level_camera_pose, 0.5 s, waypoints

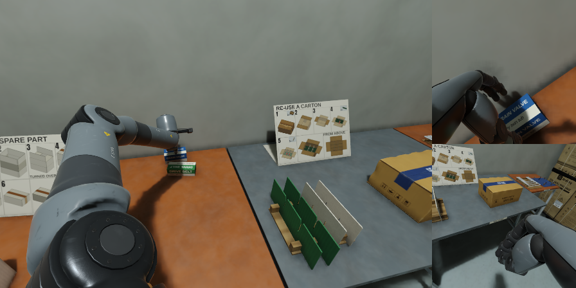R 612 363 -19, -33 92 19, 64 7 77, 0, tips 15 45 121, 24 50 124, 6 49 124, -13 52 121. L -199 535 799, -2 99 13, 21 13 -97, 72, tips 17 -2 123, 28 -91 125, 6 -91 125, -17 -92 121. Base. Head 46 34. Camera 1462, 0 55 83, 100 0 0
R653591245467592519564507577000t500500500i500500500m500500500r500500500 L450634450498599513521513403072t500500500i500500500m500500500r500500500 B500500500 E500500

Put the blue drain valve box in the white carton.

Rt507531481i498478488m500490494r500501500 L448646455498599513522513403072
